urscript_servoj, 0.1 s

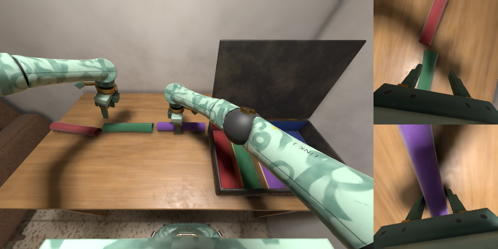R joints 82 -14 -84 31 101 -96 -14, 581 41 20, 0 -1 -100, -100 3 0, 53. L joints 112 35 -125 71 119 -94 -28, 599 368 120, 1 35 -94, 100 -1 0, 66. Torso joints 279. Base. Head 0 50. Camera 167 0 530, 64 0 -77, 0 -100 0
servoj([1.4238, -0.2412, -1.4707, 0.5409, 1.7640, -1.6842, -0.2400]) # right
rq_move(132) # right
servoj([1.9468, 0.6139, -2.1733, 1.2423, 2.0715, -1.6344, -0.4849]) # left
rq_move(103) # left
set_torso([0.279])
set_base([0.000, 0.000, 0.0000])
set_head([-0.0013, 0.8723])

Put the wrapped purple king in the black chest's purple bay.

servoj([1.4233, -0.2453, -1.4695, 0.5285, 1.7629, -1.6814, -0.2492]) # right
rq_move(139) # right
set_head([-0.0036, 0.8723])
